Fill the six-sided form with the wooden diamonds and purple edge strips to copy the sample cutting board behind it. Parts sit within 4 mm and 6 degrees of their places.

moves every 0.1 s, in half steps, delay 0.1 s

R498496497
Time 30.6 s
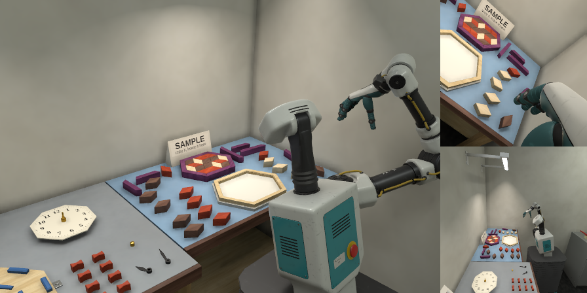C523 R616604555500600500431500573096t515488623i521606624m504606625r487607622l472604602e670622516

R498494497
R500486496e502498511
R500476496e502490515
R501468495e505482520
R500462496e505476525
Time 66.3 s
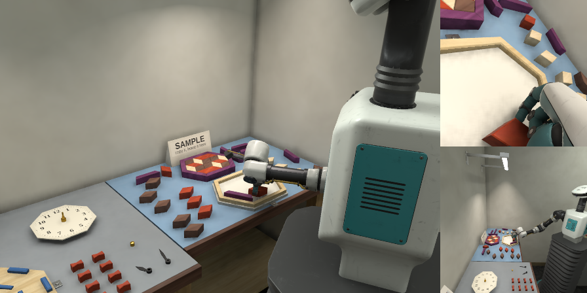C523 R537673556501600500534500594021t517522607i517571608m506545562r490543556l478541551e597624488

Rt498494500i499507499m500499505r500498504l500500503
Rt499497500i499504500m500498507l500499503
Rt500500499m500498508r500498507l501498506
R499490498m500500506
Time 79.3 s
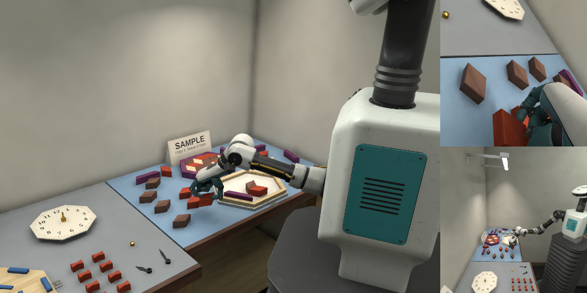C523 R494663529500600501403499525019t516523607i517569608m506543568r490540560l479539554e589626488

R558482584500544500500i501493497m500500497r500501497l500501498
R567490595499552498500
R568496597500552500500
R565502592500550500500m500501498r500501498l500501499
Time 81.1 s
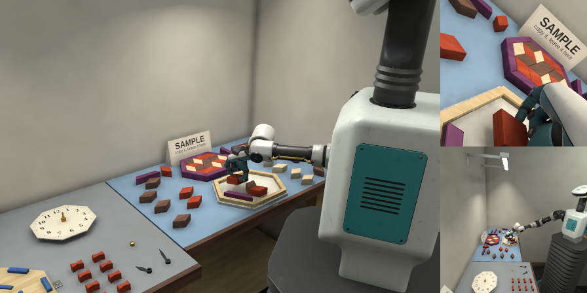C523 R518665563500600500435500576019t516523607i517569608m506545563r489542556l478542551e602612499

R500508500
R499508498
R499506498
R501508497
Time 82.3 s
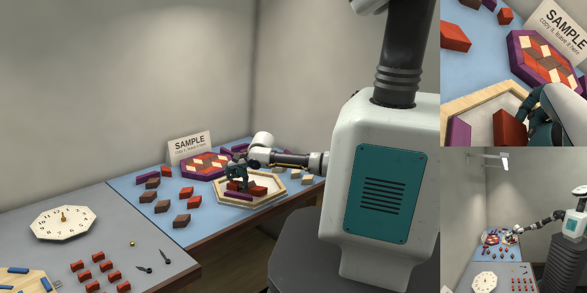C523 R518672563500600500435500576019t516523607i517569608m506545563r489542556l478542551e599616496

R501502497t500502499i501496499
R499500498t500500499i500499500
Rt500498500i500502500
Rt499495501i499504500
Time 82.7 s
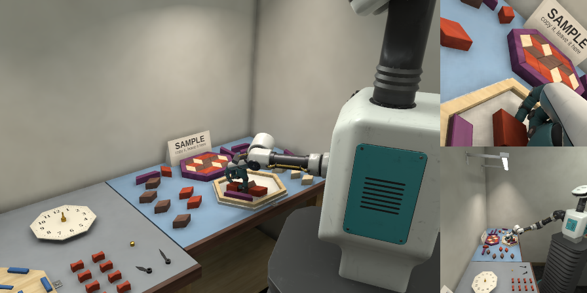C523 R518673563500600500435500576021t516521607i517571608m506545563r489542556l478542551e598617496

Rt497494501i499507500m500499503r500499502l500499501
Rt499495500i499506499m500498506r500498506l501497503
Rt500499499m500498507r500499505l500499504
R501494497i500501499m500499507r500499503l501499503
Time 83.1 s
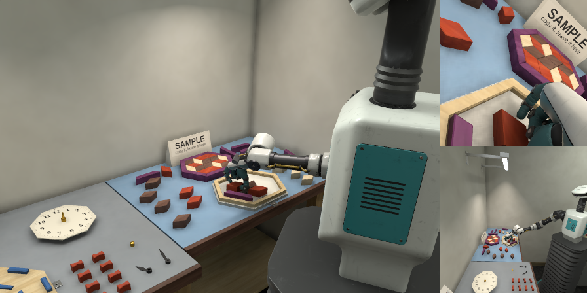C523 R518673563500600500435500576029t515516607i516577607m506543568r490541560l478540554e598617496

R501484497t501501499m500500505r500500502l500501504
R496472498500498500500t501500500l501499505
R476466495500490500500t500499500m500501502r500500502
R450468490500480500500r500500502
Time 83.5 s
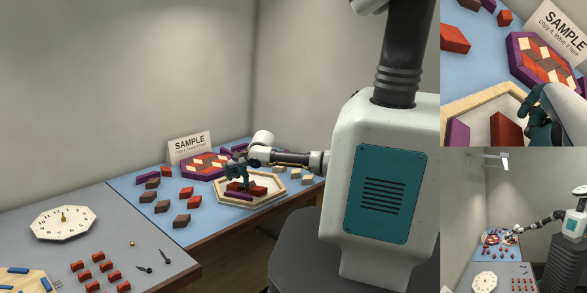C523 R515668562500600500432500573028t516517607i516577607m506544574r490541563l478539559e599615497

R417478484500468500500m500500501r500500502
R391486480500456500500r500500502
R376492477500448500500r500500502
R373496477500448500500
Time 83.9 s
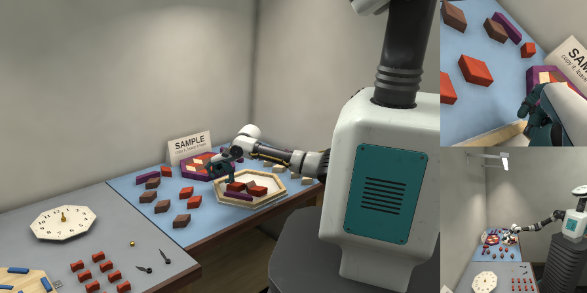C523 R496666559500600500415500553029t516516607i516577607m506543574r490540565l479539560e578620495

R380500477502450499500
R395504478503456501500
R425506483501468502500
R459506489501480502500
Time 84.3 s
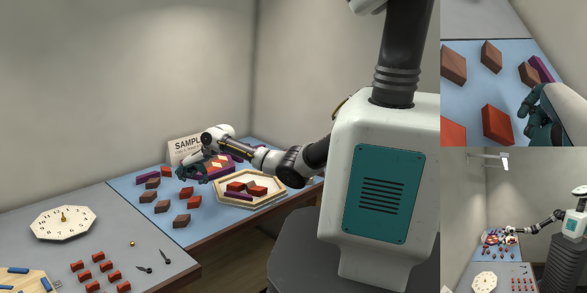C523 R474668556500600499403500525029t516516607i516577607m506543574r490540566l479539560e552616493

R485502495
hold
hold
hold
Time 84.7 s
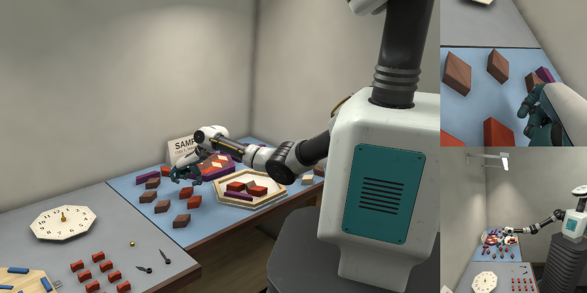C523 R472668555500600500402500521029t516516607i516577607m506543574r490540566l479539560e549614492

hold
R501510497
R502524496
R502530496
R503524498t501505500i501495501
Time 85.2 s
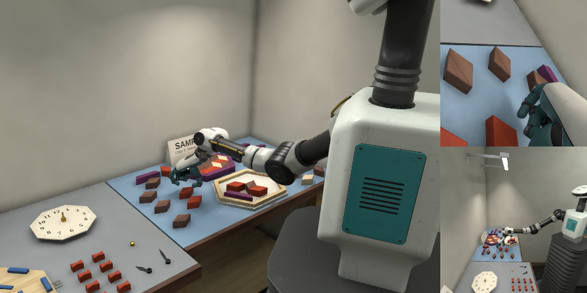C523 R472672555500600500402500521029t516516607i516577607m506543574r490540566l479539560e548614492

R502514499
R501506497
Rt500503500i500495500
Ri500495500
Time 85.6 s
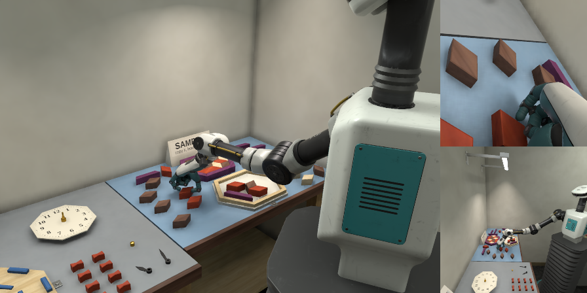C523 R472676555500600500402500521022t517521607i517572608m506543574r490540566l479539560e547614492

Ri500495500
Rt500499499i500499499
Rt500502499i500497498m500500498r500500499l500500499
Rt501505498i501495497m500500497r500500497l501500497
Rm500500497
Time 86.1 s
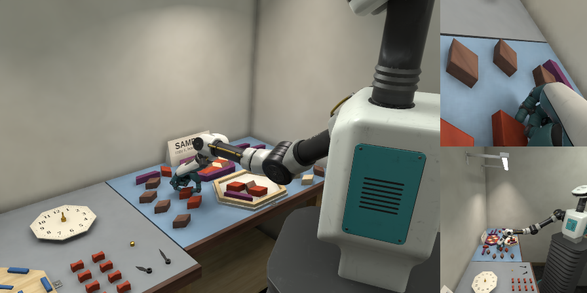C523 R472676555500600500402500521020t516521606i517569608m506543573r490540565l478539559e547614492

R502496496t500506498i501493498m500500497r500500497
Rm500500497r500500497l501501497
Rm500500497
Rm500500497r500500497
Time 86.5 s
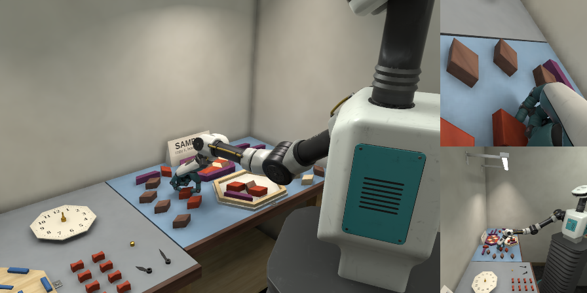C523 R473676555500600500402500521019t517523606i517569608m506544569r490540561l479540555e547614491

Rm500500497r500501497l500500498
hold
R502486496m500500497r500501497l500500498
R502472496
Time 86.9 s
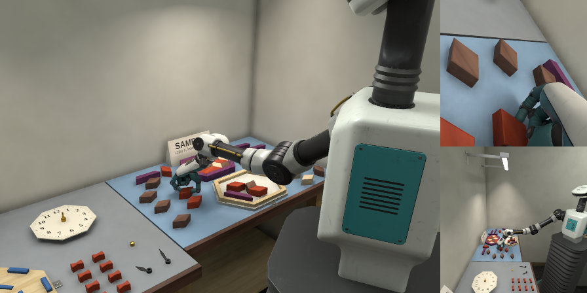C523 R473676555500600500402500521018t517523606i517569608m506544566r490541558l479540553e547614491

R503456498
R504444500i501492497m500501498r500501499l500501499
R515442503500504500500
R532450511500512500500
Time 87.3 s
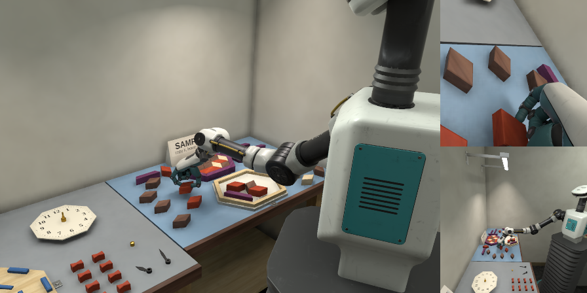C523 R473667556500600500402500521019t517523606i517569608m507544564r490542556l478541552e551615493

R555464523500520500500
R581476536500530500500
R598486545500536500500
R607490549500538500500
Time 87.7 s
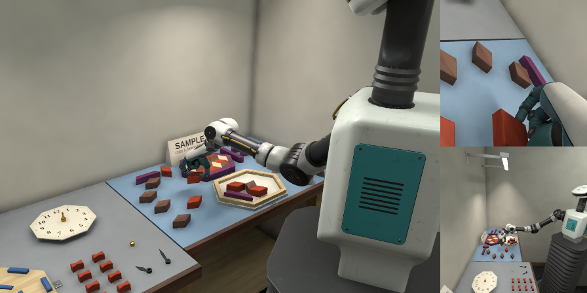C523 R486661562500600501407500537019t517523606i517569608m506545563r490542556l478541551e568617497

R607494549498538501500
R607498549500538500500
R604500548500538500500
R598504545499536498500
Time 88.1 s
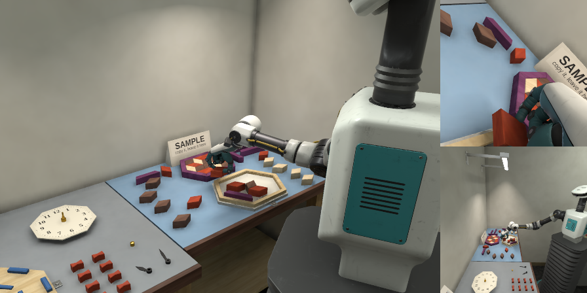C523 R508661572500600501421499561019t517523606i517569608m506545563r490542556l478541551e588612502

R584508537499532498500
R562512527500524500500
R537510516500514500500
R515506505
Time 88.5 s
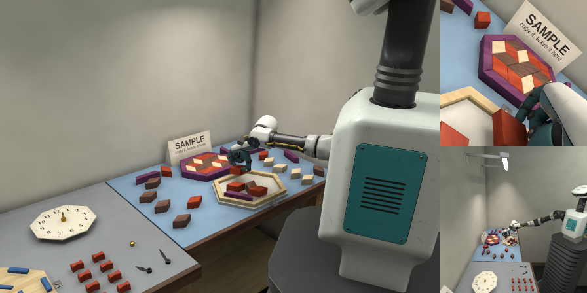C523 R523663579499600500434500575019t517523606i517569608m506545563r490542556l478541551e597607504

R504502500
hold
hold
hold
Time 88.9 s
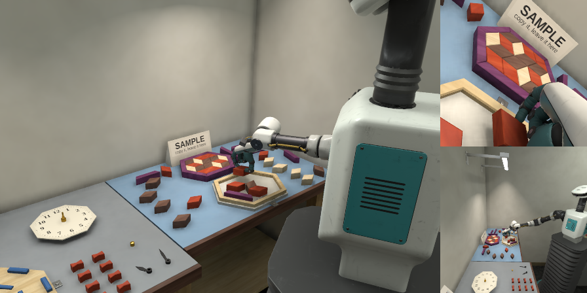C523 R524664580500600500435500576019t517523606i517569608m506545563r490542556l478541551e597607504

hold
hold
R498496497
hold
hold
R499496498
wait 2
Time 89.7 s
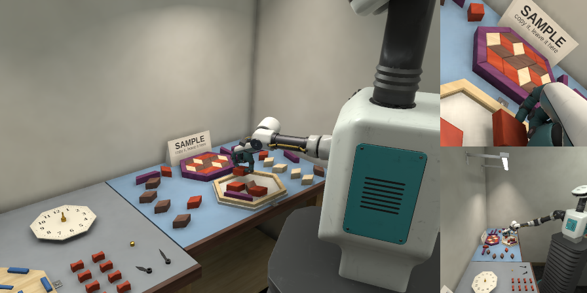C523 R524664580500600500435500576019t517523606i517569608m506545563r490542556l478541551e597607504

R501498497
R501500497
R501502497
R501504497
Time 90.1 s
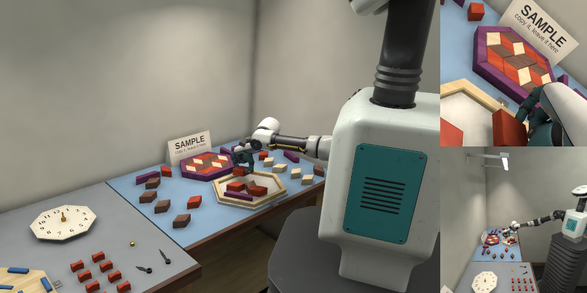C523 R524665580500600500435500576019t517523606i517569608m506545563r490542556l478541551e596608504

R501506497
R499506498
R499506498
R499506498
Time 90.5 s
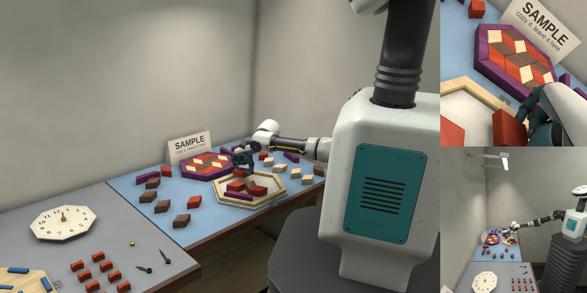C523 R524667580500600500435500576019t517523606i517569608m506545563r490542556l478541551e595609503

R501506497
R501506497
R501506497
R498506497
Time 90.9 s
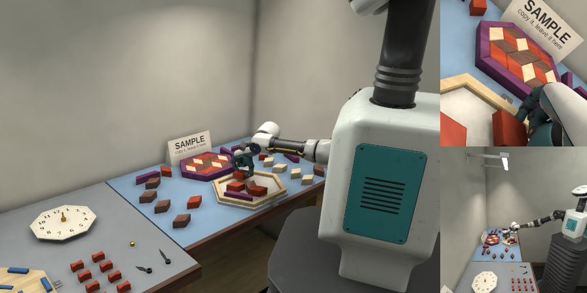C523 R524669580500600500435500576019t517523606i517569608m506545563r490542556l478541551e594610502

R498506497
R500506496
R501506497
R501504497
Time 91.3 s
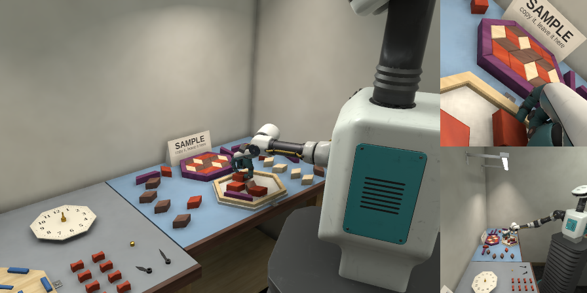C523 R524671580500600500435500576019t517523606i517569608m506545563r490542556l478541551e593611502

R501500497t500502499i501496499
R501498497t500501500i500499500
R501498497t500498500i500502500
Rt499495500i499504500
